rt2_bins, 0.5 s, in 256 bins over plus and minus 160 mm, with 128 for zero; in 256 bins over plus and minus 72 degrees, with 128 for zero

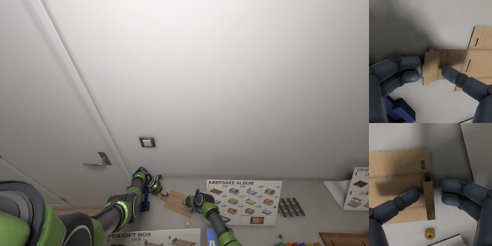R 436 23 4, 6 -7 -100, -15 -99 6, 29, tips 0 -24 129, 12 22 131, -12 22 131. L 472 261 5, -2 -18 -98, -16 -97 18, 29, tips 0 24 130, 12 -22 131, -12 -22 131. Base. Camera 113 16 1043, 72 15 -67, 20 -98 0

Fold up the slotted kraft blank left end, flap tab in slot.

0 128 128 130 128 128 128 169 128 128 128 128 128 128 128 128 128 128 126 126 132 129 128 217 128 123 128 128 132 128 128 132 128 128 128 128
